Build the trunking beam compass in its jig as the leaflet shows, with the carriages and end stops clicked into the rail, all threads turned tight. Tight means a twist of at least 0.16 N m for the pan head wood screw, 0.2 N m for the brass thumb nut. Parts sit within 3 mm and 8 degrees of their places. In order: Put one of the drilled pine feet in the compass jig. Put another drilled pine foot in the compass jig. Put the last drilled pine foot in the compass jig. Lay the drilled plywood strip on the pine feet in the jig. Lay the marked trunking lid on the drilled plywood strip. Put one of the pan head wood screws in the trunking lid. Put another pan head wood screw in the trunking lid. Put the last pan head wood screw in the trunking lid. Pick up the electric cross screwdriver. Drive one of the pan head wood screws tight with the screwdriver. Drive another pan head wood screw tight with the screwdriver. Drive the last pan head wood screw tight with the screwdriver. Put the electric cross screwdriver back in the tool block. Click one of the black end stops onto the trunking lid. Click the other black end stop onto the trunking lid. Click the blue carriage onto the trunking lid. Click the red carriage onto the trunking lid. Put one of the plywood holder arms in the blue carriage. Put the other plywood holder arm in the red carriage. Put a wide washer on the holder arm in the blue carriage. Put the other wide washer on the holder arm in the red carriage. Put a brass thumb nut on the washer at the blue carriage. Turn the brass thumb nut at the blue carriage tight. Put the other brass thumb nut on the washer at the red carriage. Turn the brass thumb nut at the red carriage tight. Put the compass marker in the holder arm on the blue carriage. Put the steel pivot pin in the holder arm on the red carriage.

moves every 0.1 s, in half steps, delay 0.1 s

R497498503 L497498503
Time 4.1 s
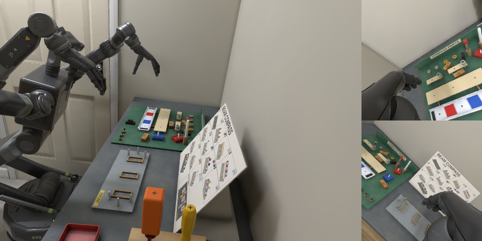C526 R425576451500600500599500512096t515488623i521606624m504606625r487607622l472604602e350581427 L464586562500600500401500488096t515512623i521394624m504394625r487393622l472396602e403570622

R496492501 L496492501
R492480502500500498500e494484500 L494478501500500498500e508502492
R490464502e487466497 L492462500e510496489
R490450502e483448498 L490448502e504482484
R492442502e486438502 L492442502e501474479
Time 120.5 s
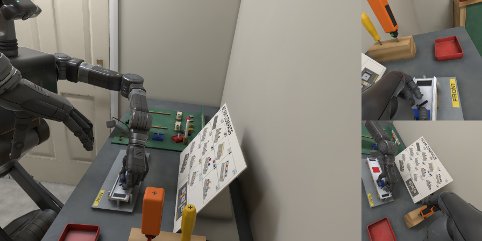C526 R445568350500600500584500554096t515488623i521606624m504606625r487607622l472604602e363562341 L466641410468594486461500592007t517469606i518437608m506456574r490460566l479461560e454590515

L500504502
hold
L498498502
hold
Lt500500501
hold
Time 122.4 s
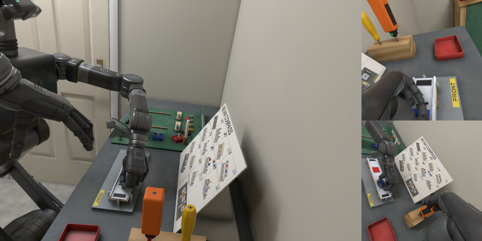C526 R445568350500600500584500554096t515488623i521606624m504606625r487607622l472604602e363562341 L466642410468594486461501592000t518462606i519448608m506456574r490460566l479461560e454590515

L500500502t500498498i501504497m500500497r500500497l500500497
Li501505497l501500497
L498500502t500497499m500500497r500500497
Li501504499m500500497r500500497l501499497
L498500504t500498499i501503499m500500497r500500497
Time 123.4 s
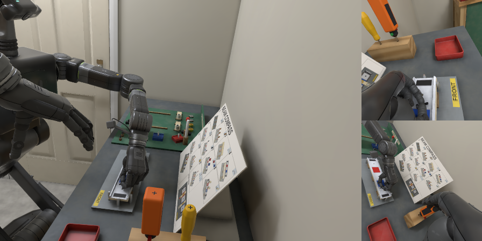C526 R445568350500600500584500554096t515488623i521606624m504606625r487607622l472604602e363562341 L466642410469594486461501592000t518462606i519449608m507456566r490459559l479459553e454591515

Lr499499498
L498498502
hold
L498496502i501503498
L498492504t500498499i500502499m500500501r500499500
L498486504m500501502r500500501l500500501
L500480502r500500502
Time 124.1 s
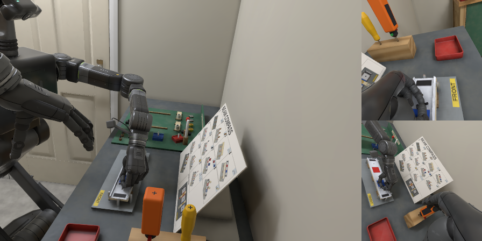C526 R445568350500600500584500554096t515488623i521606624m504606625r487607622l472604602e363562341 L466641410468594486461500592000t518462606i519449608m507455565r490458558l478459553e454590515

L498480502m500501502l501500502
L498486502
hold
hold
hold
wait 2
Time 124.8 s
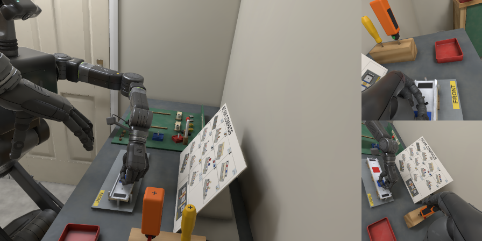C526 R445568350500600500584500554096t515488623i521606624m504606625r487607622l472604602e363562341 L466638410468594486461501592000t518462606i519449608m507457567r490458560l479459554e454589516

L498498502
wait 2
L498492502502502488500
L496486502504506476500
L494482500506508468500
L492486500508508466500
L492488500508508464500
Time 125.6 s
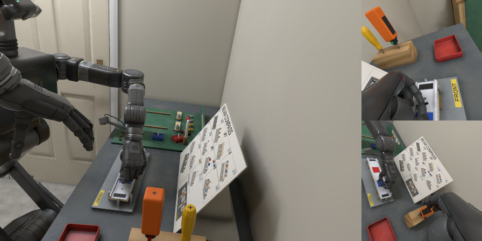C526 R445568350500600500584500554096t515488623i521606624m504606625r487607622l472604602e363562341 L466637410484598490465504594000t518462606i519449608m507457567r490458560l479459554e454585515

L494490500508508464500e500464488
L496490498508508464500e498466484
L496490496508508464500e498472482
L496492496508508464500e498480482
L496496498508508466500e496480478
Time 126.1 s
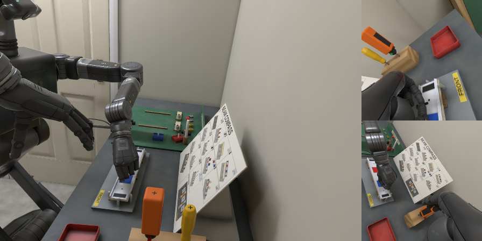C526 R445568350500600500584500554096t515488623i521606624m504606625r487607622l472604602e363562341 L466635409515599497474507596000t518462606i519449608m507457567r490458560l479459554e454576512

L498494496508508464500
L496496496508508464500
L496500496508508464500
L498498496506510464500
L498496494506510464500
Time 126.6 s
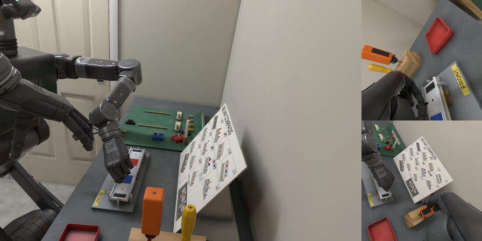C526 R445568350500600500584500554096t515488623i521606624m504606625r487607622l472604602e363562341 L467634408545589501483507598000t518462606i519449608m507457567r490458560l479459554e453573507

L498498496508508464500
L498498494508508464500
L498500496508508464500
L500502496508508464500e492496470
L500504496508508464500
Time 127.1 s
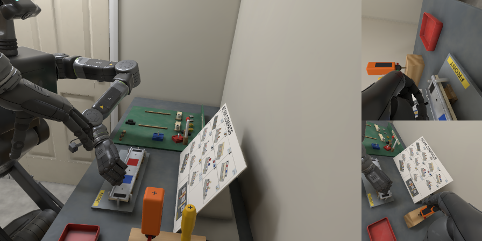C526 R445568350500600500584500554096t515488623i521606624m504606625r487607622l472604602e363562341 L468633406571570502493505600000t518462606i519449608m507457567r490458560l479459554e452573502

L498504496508508464500
L498508498506508466500
L498514500504506474500
L500518500504504484500
L498512502
